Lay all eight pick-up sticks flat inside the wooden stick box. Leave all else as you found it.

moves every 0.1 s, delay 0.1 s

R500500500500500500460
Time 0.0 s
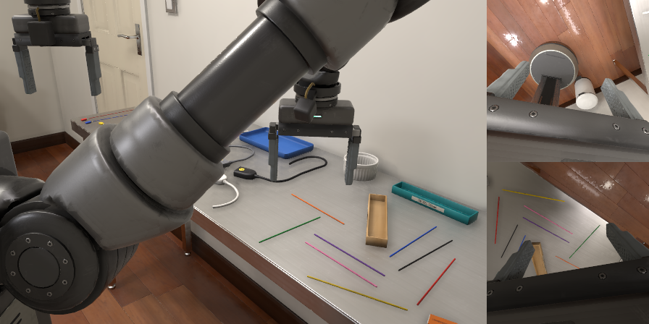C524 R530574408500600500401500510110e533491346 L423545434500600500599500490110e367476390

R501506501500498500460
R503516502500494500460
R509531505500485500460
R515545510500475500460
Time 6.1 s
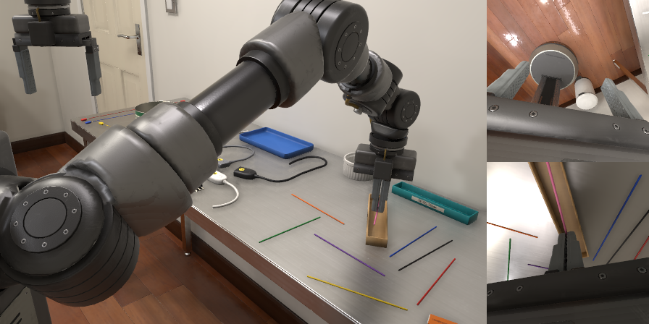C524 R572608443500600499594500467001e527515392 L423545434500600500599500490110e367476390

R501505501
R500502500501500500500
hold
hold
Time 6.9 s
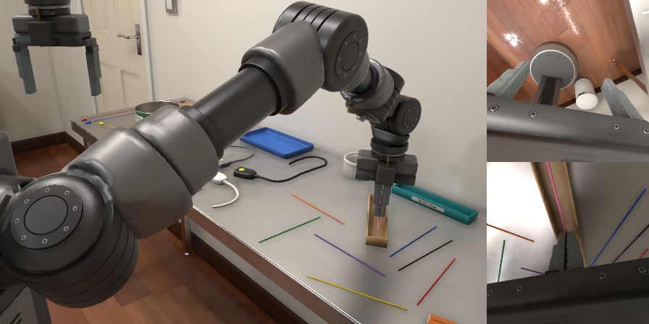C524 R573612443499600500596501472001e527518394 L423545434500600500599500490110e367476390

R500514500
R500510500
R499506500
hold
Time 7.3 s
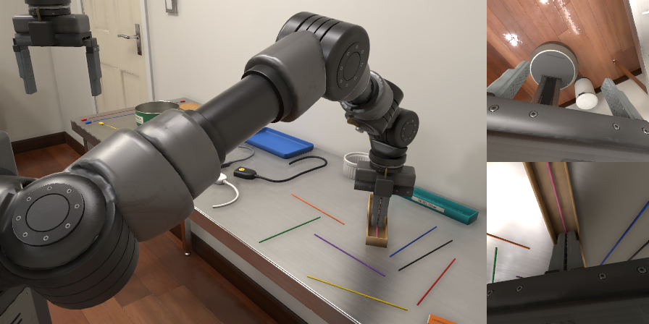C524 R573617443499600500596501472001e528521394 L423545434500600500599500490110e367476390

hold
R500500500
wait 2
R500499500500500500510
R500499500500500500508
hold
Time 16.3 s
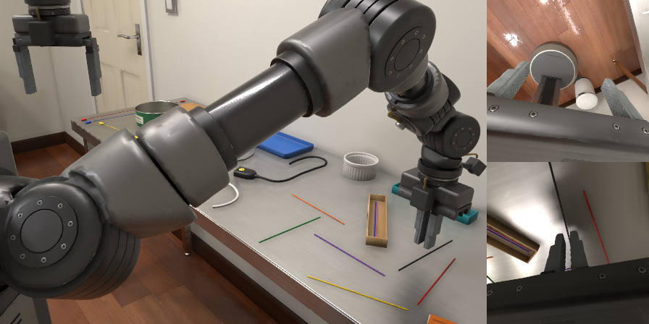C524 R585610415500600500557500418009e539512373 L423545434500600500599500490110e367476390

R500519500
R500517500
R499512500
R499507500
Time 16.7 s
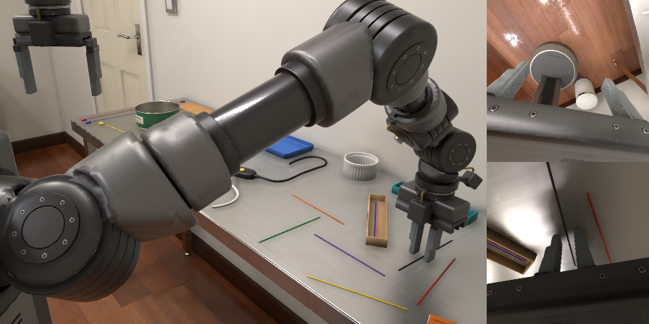C524 R585617416499600500557500418020e540516374 L423545434500600500599500490110e367476390

hold
hold
hold
R500500500500500500480
hold
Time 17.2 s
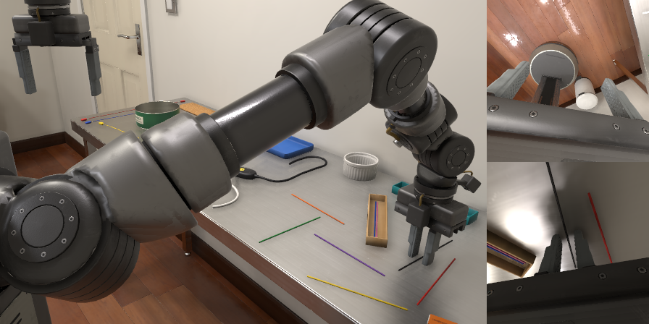C524 R585618416499600500557500418020e541517374 L423545434500600500599500490110e367476390

hold
hold
R500498500
R500494500
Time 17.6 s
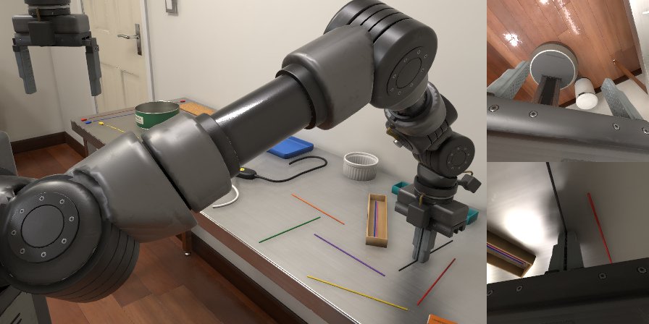C524 R585618416500600500557500418001e541517374 L423545434500600500599500490110e367476390

R498485504500497500500
R494475511500492500500
R489472523500484500500
R484477535500476500500
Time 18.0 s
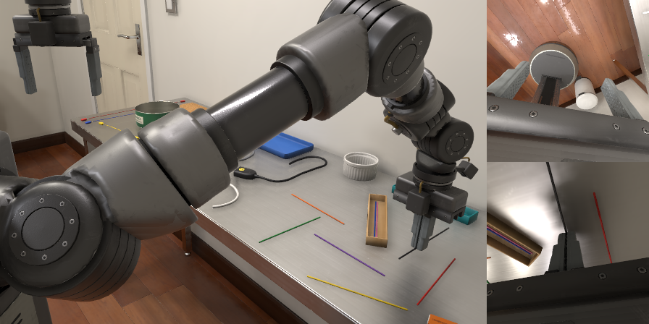C524 R584611419500600500563500423001e539514375 L423545434500600500599500490110e367476390

R481487543500470500500
R480497546500468500500
R482504541500471500500
R485507532500478500500
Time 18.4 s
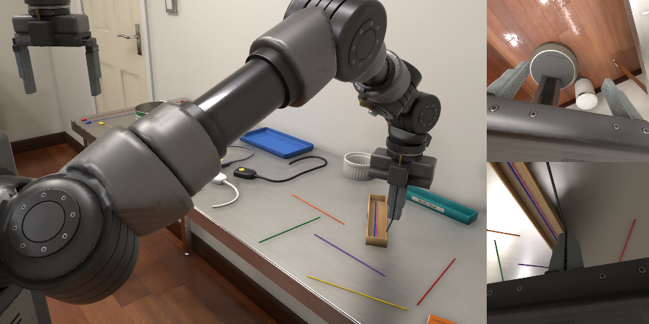C524 R576607436500600499590500456001e531513387 L423545434500600500599500490110e367476390

R490507519501486500500
R496506509
R500503502
hold
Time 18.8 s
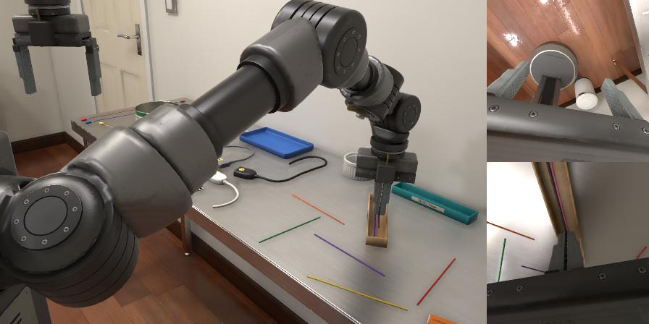C524 R573610443500600500596500472001e527517393 L423545434500600500599500490110e367476390

R500500500500500500500
hold
hold
R499506499
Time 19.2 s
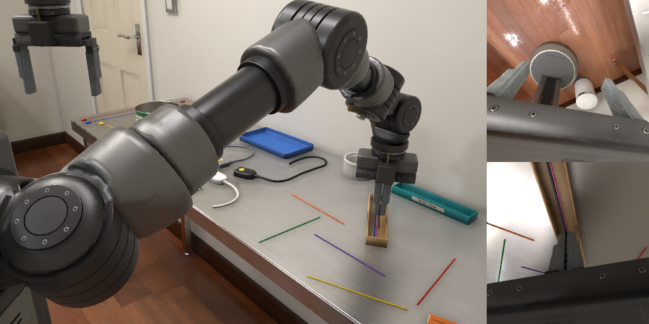C524 R573610443500600500596500472001e527517394 L423545434500600500599500490110e367476390

R499512499
R499515500
R499513501
R500509500
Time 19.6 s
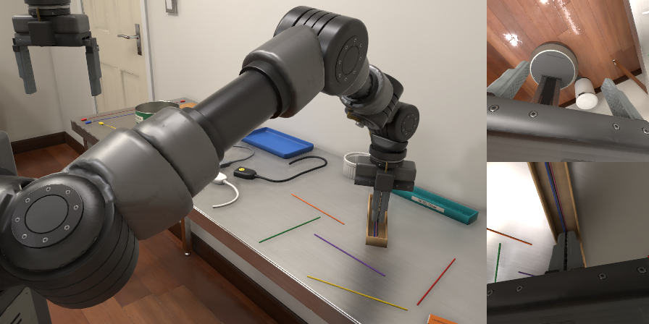C524 R572615443500600500596500472001e528520394 L423545434500600500599500490110e367476390

R500505500
R500502500
hold
hold
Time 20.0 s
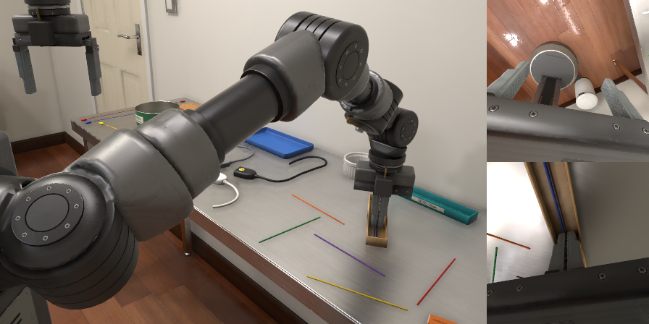C524 R572617443500600500596500472001e528521395 L423545434500600500599500490110e367476390

hold
R500500500500500500510
R500500500500500500508
hold
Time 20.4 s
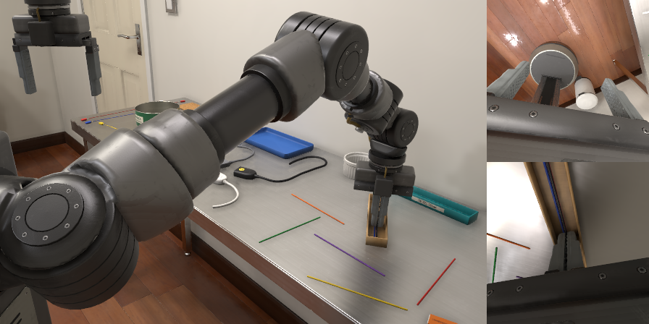C524 R573617443500600500596500472001e528521395 L423545434500600500599500490110e367476390

hold
hold
R500495500
R500488499
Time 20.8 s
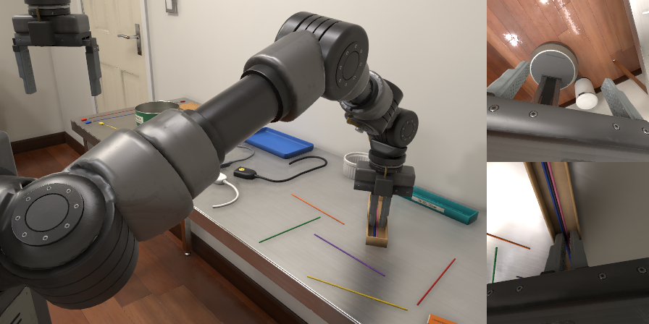C524 R573617443500600500596500472009e528521395 L423545434500600500599500490110e367476390

R500478497500501500500
R501470494500502500500
R504474479500506500500
R508486461500511500500
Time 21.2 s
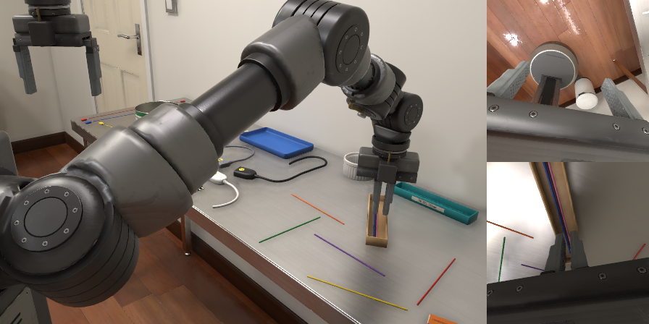C524 R573607442500600500595500470009e527516392 L423545434500600500599500490110e367476390

R512496446500515500500
R514499439500517500500
R515500436499518500500
R514501437499518500500
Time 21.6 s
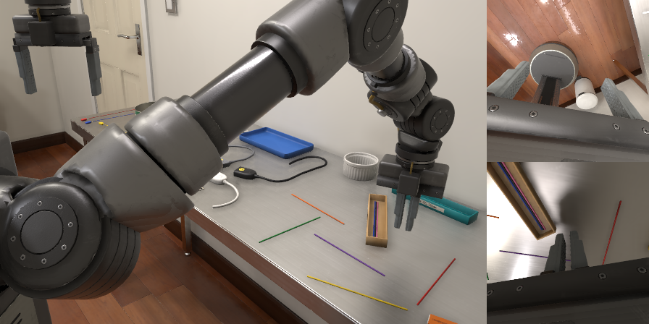C524 R578605419500600500586500450009e532506378 L423545434500600500599500490110e367476390

R512505444499516500500
R509510454500513500500
R506511472500508500500
R503509487
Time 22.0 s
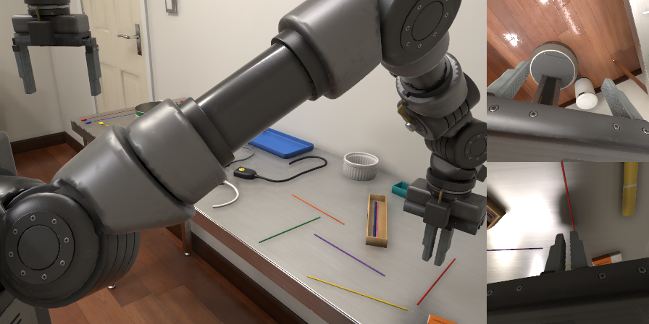C524 R583608397500600501574501433009e539503361 L423545434500600500599500490110e367476390

R501504497499501500500
hold
hold
R500500500
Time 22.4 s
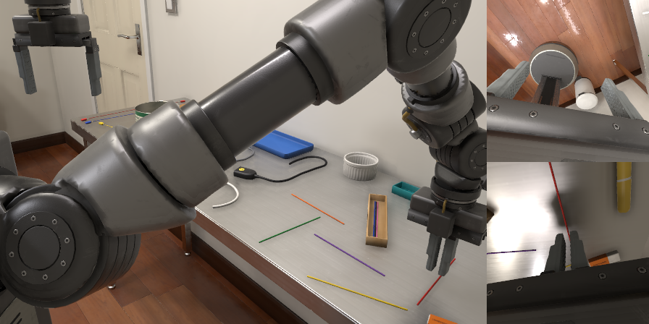C524 R583610396500600500573500431009e540504359 L423545434500600500599500490110e367476390

hold
R500503500500500500511
R499509501
R499515501
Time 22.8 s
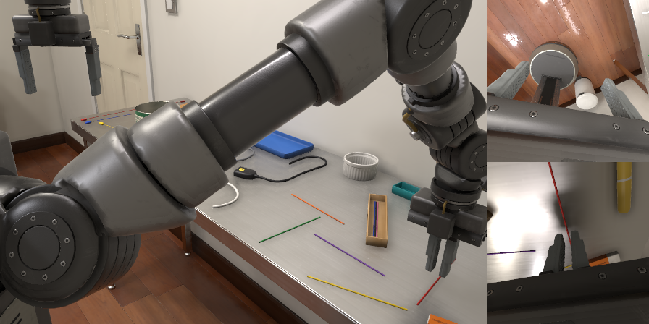C524 R583611396500600500573500431018e540504359 L423545434500600500599500490110e367476390

R500518500
R500516500
R500511500
R500506500
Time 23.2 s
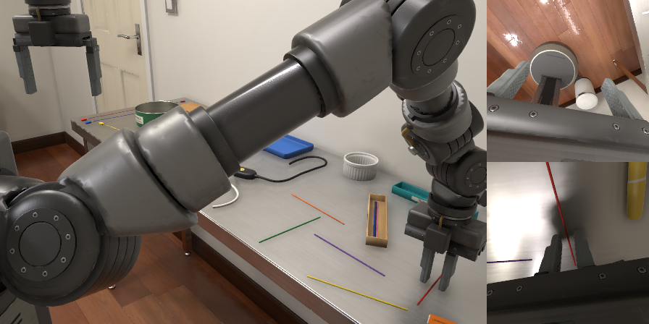C524 R583618396499600500573500431020e542508361 L423545434500600500599500490110e367476390

hold
hold
R499500500500500500480
hold
hold
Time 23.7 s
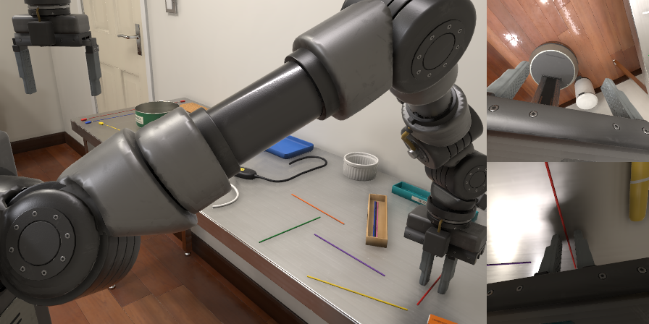C524 R583619396500600500573500431020e543509361 L423545434500600500599500490110e367476390

hold
hold
R500496500
R500490501
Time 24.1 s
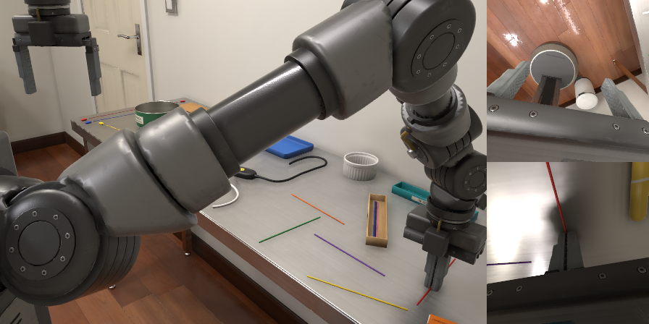C524 R583618396500600500573500431001e543509361 L423545434500600500599500490110e367476390

R498480508500497500500
R496471518500494500500
R492471534500490500500
R489478548500487500500
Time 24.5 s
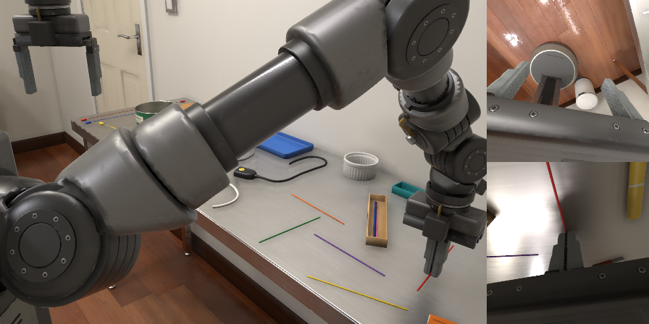C524 R583611400500600500575500434001e540505362 L423545434500600500599500490110e367476390

R487489556500485500500
R487497558500484500500
R487501558500483500500
R488502557501483500500
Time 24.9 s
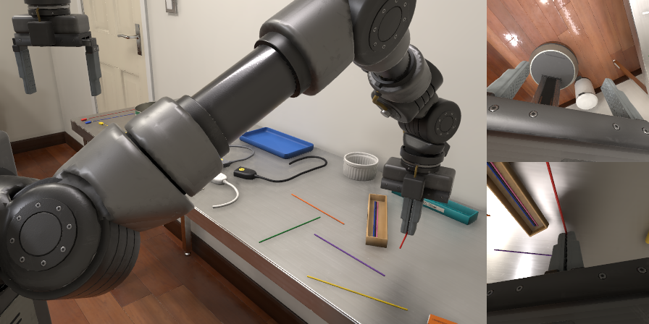C524 R578605421500600499587500451001e533506377 L423545434500600500599500490110e367476390

R489506548501486500500
R492510536501490500500
R495510521501494500500
R499507508
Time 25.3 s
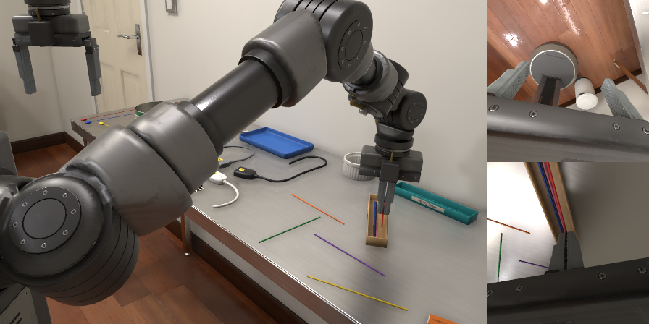C524 R573608441500600499595500470001e527515392 L423545434500600500599500490110e367476390

R500504501
hold
hold
hold
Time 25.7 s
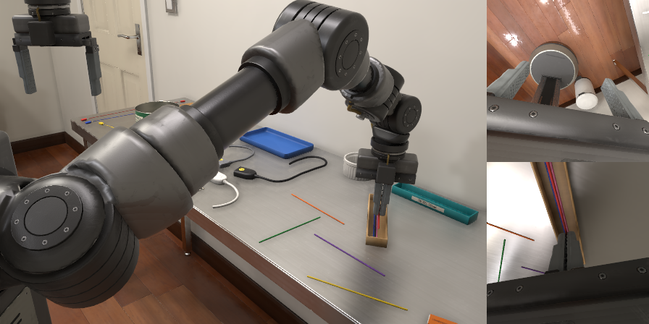C524 R573610443500600500596500472001e527518393 L423545434500600500599500490110e367476390

R500505500
R499511501
R499514501
R500513500
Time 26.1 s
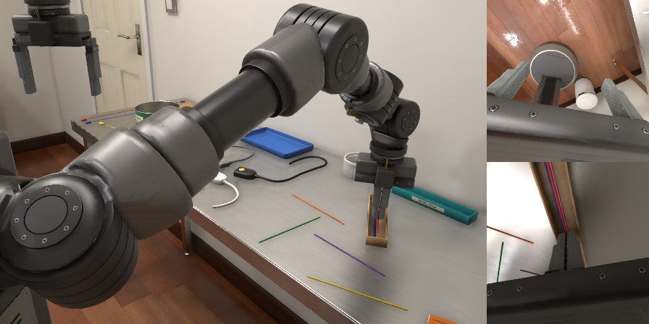C524 R572613444500600500596500472001e528519394 L423545434500600500599500490110e367476390

R500510499
R499506500
R499502500
hold
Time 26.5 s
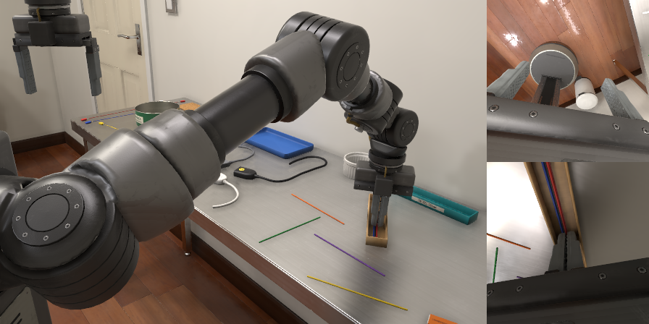C524 R572617444500600500596500472001e528521394 L423545434500600500599500490110e367476390

hold
hold
R500500500500500500510
R500500500500500500508
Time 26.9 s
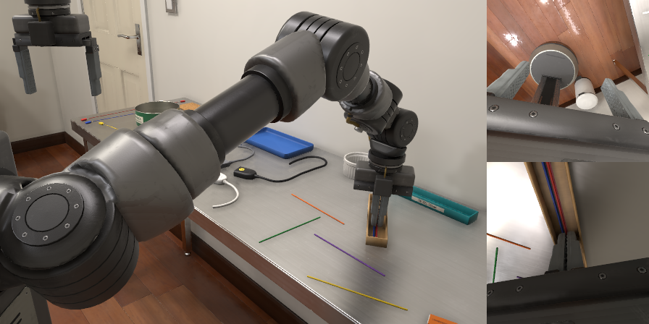C524 R572617443500600500596500472001e528521394 L423545434500600500599500490110e367476390

hold
hold
R500498500
R500492500
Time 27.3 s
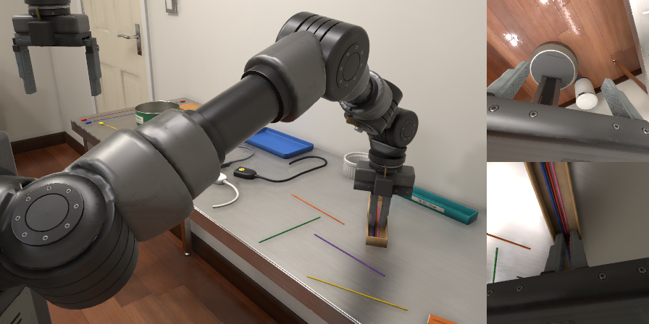C524 R572617443500600500596500472009e528522394 L423545434500600500599500490110e367476390

R499484499500499500500
R498476498500498500500
R495474492500492500500
R489482481500482500500
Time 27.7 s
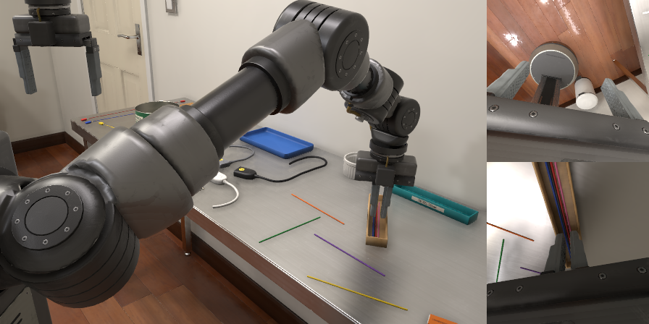C524 R572610443500600500597500474009e527518393 L423545434500600500599500490110e367476390

R482492471500473500500e498469479
R478497465500467500500e502470472
R476499462500464500500e505474468
R476500460499463500500e507478466
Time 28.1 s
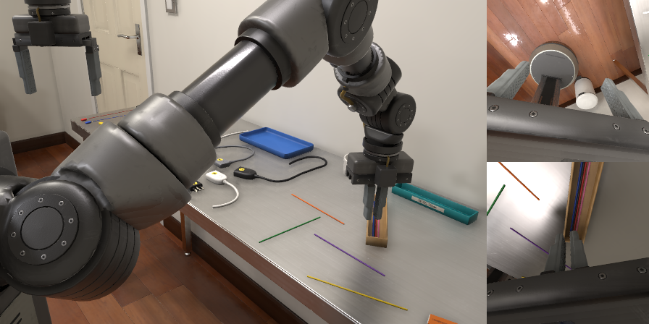C524 R565606431500600500599500514009e527505385 L423545434500600500599500490110e367476390

R478502463499465500500e510485467
R481506470499470501500e512493471
R486509479499479501500e512501479
R493508489500489500500e510504488
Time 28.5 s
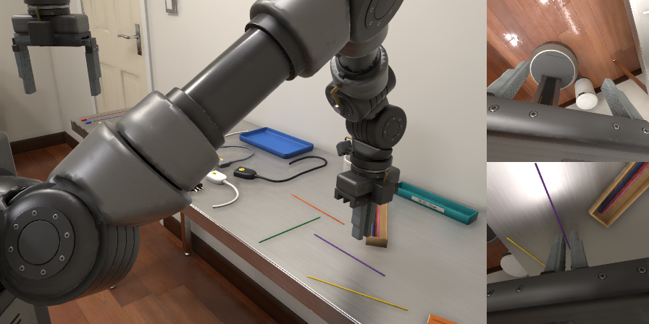C524 R556608417500600500582500557009e531498371 L423545434500600500599500490110e367476390

R498505496500496500500e507504495
Re503503499
hold
hold
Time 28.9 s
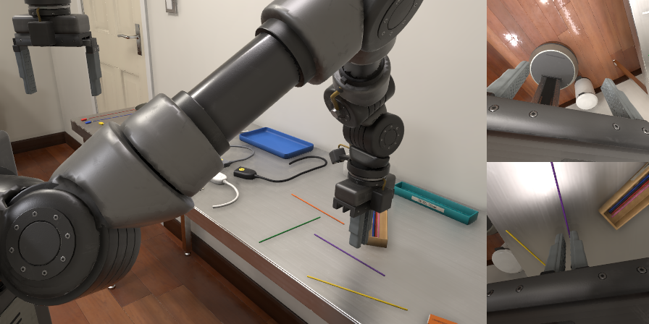C524 R555610415500600500578500562009e534500368 L423545434500600500599500490110e367476390

R500500500
R500501500500500500511
R500506500
R499513500
R499517500
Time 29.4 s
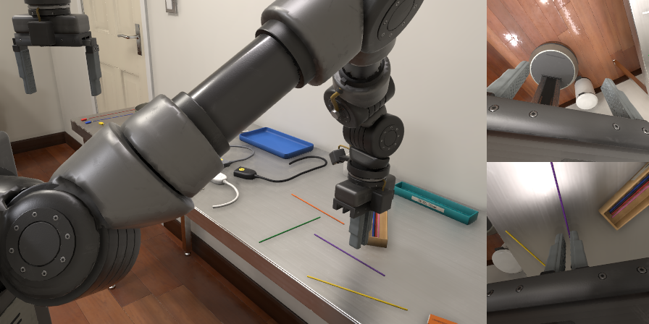C524 R555611415500600500578500562017e534501368 L423545434500600500599500490110e367476390

R500518500
R500513500
R499508500
R499504500
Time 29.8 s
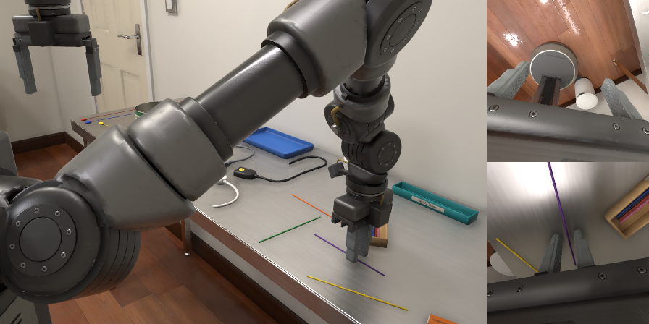C524 R555618415500600500578501562020e536505370 L423545434500600500599500490110e367476390

hold
hold
R500500500500500500480
hold
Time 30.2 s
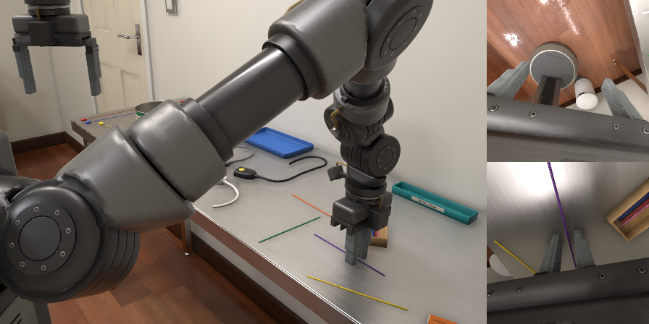C524 R555619415500600500578500562020e536505370 L423545434500600500599500490110e367476390

hold
hold
hold
R500496500
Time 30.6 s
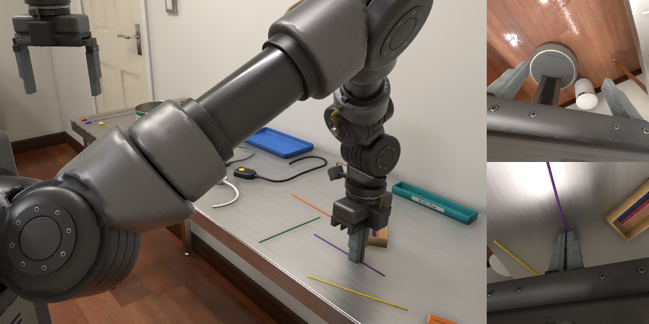C524 R555619415500600500578500562001e536505370 L423545434500600500599500490110e367476390

R500491500500501500500
R503481505500505500500
R506472510500510500500
R512473520500519500500
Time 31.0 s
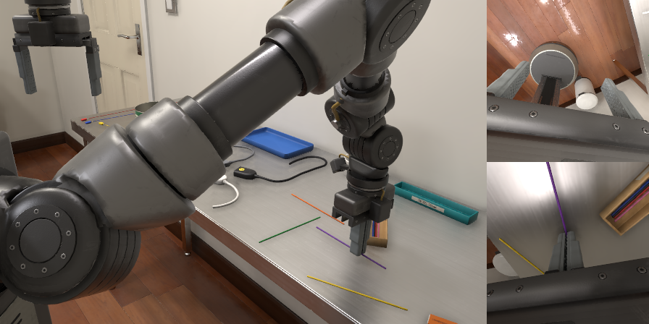C524 R556613416500600500581500558001e535503370 L423545434500600500599500490110e367476390

R517481528499527500500
R521491534499533500500
R523498536500534499500
R522501535500534499500
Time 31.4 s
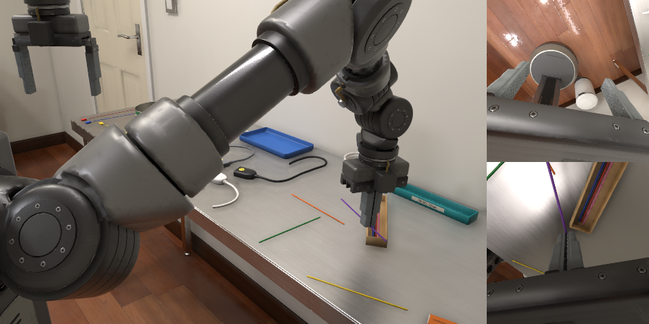C524 R563606428499600499598501522001e533505376 L423545434500600500599500490110e367476390

R521501534501533499500
R517504529501528500500
R513508521500521500500
R508509512500512499500
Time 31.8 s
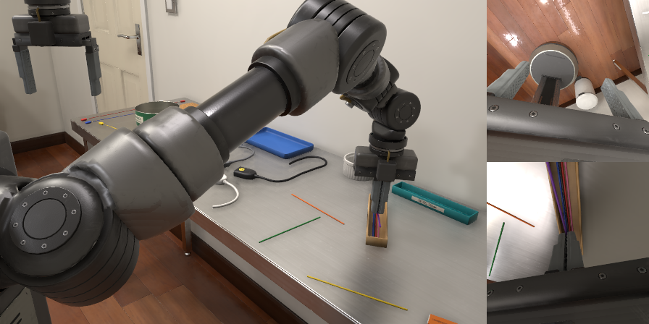C524 R571608441499600499598501479001e531516388 L423545434500600500599500490110e367476390

R504506505
R501502501
hold
hold
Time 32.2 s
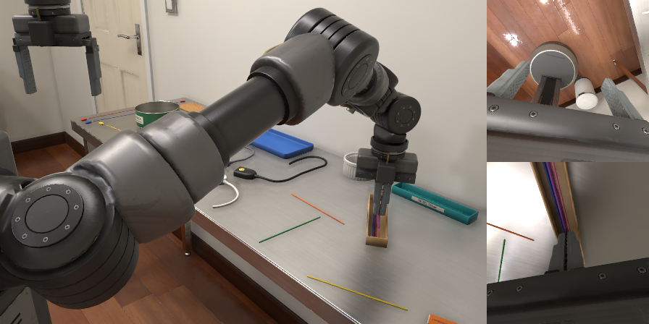C524 R573610443500600500596500472001e531522392 L423545434500600500599500490110e367476390

hold
R499506500
R499512500
R499514500
R500513500
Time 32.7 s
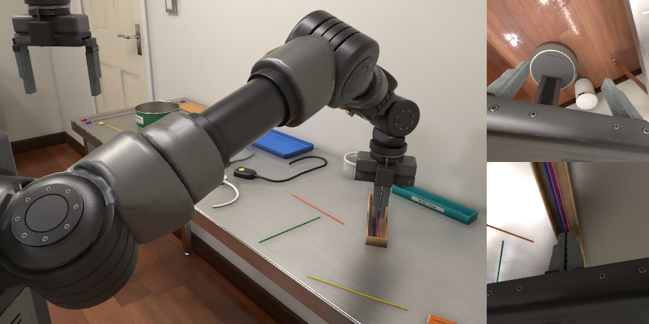C524 R572612443500600499596500472001e531523392 L423545434500600500599500490110e367476390

R500510500
R500506500
hold
hold
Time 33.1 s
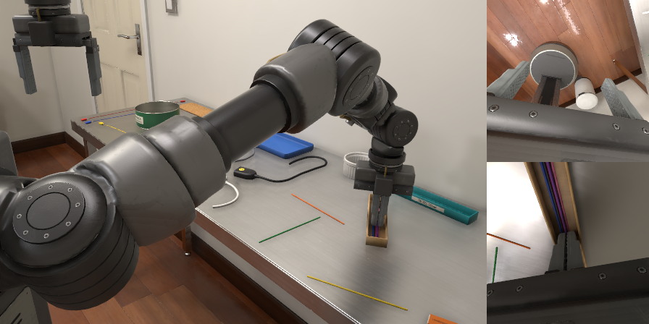C524 R573617443500600499596500472001e532525393 L423545434500600500599500490110e367476390

hold
R499500500500500500510
R499500500500500500508
hold
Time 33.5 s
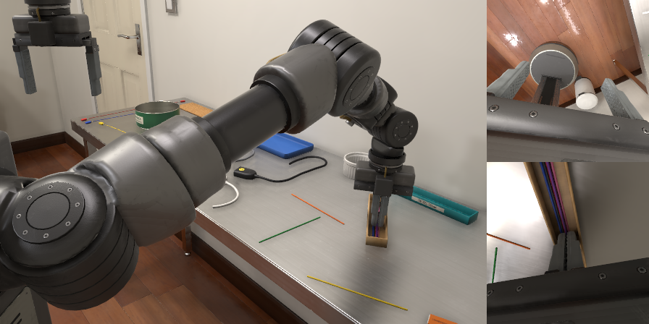C524 R573617443500600500596500472001e532525393 L423545434500600500599500490110e367476390

hold
hold
R500494500
R500487500
